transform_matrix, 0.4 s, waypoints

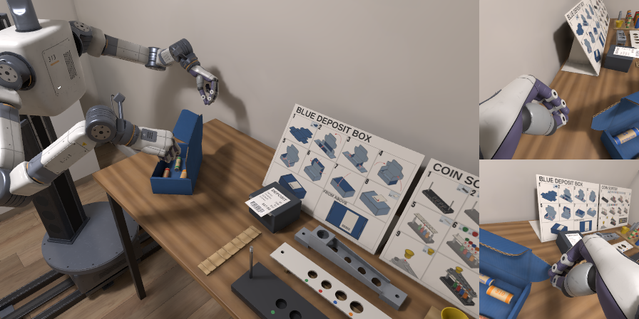R 593 -286 987, 11 42 -90, 98 11 17, 0, tips 14 40 124, 24 47 125, 5 49 125, -10 41 60, -22 40 54. L 617 92 975, 8 -50 -86, -100 -2 -7, 0, tips 16 -43 124, 23 -53 125, 6 -50 125, -10 -41 61, -21 -40 55. Base. Camera 914 -1066 1553, -12 80 -58, 99 15 0
right matrix: -0.169 0.979 0.112 0.593 0.901 0.108 0.419 -0.286 0.399 0.172 -0.901 0.987; gripper: 0.000; thumb: 0.014 0.040 0.124; index: 0.024 0.047 0.125; middle: 0.005 0.049 0.125; ring: -0.010 0.041 0.060; little: -0.022 0.040 0.054
left matrix: -0.019 -0.997 0.076 0.617 -0.867 -0.022 -0.498 0.092 0.498 -0.075 -0.864 0.975; gripper: 0.000; thumb: 0.016 -0.043 0.124; index: 0.023 -0.053 0.125; middle: 0.006 -0.050 0.125; ring: -0.010 -0.041 0.061; little: -0.021 -0.040 0.055
base: 0.000 0.000 0.000

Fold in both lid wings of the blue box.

right matrix: 0.017 0.995 0.094 0.651 0.866 -0.062 0.495 -0.303 0.499 0.073 -0.864 0.946; thumb: 0.015 0.044 0.123; index: 0.024 0.049 0.125; little: -0.021 0.040 0.054
left matrix: 0.021 -0.995 0.097 0.620 -0.866 -0.067 -0.495 0.066 0.499 -0.074 -0.863 0.947; thumb: 0.016 -0.047 0.123; index: 0.023 -0.052 0.125; middle: 0.005 -0.050 0.124; ring: -0.010 -0.040 0.061; little: -0.020 -0.040 0.056
base: 0.000 -0.001 0.000
